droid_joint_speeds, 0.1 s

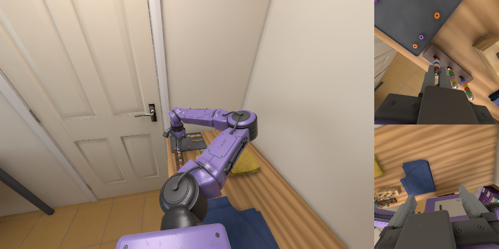R joints 148 2 83 62 88 145 -170, 355 46 497, 0 0 -100, 0 -100 0, 94. L joints 111 32 -91 107 102 -90 -77, 66 666 110, 0 0 -100, 56 -83 0, 12. Torso joints 699. Base. Head 84 33. Camera 59 89 635, 9 83 -55, 99 -10 0

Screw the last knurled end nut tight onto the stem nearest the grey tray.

[0.01, -0.01, -0.01, -0.02, 0.00, 0.02, -0.02, 0.00, -0.15, 0.00, -0.01, 0.01, 0.16, -0.15, -2.03, 0.93, -0.003, 0.000, 0.000, 0.00, 0.00, 0.00]
